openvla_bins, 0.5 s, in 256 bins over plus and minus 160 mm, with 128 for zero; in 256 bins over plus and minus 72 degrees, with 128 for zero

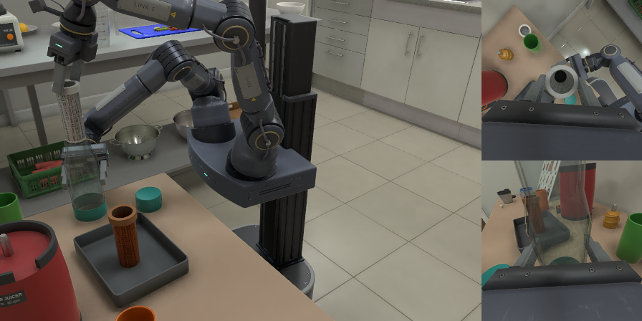R -387 52 1053, 23 64 -73, -97 11 -21, 79. L -386 -171 944, -37 77 51, 21 -47 86, 56. Base. Camera 659, 1 -88 -48

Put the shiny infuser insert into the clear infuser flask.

128 128 128 128 128 128 160 128 136 133 128 128 128 115 128 128 128
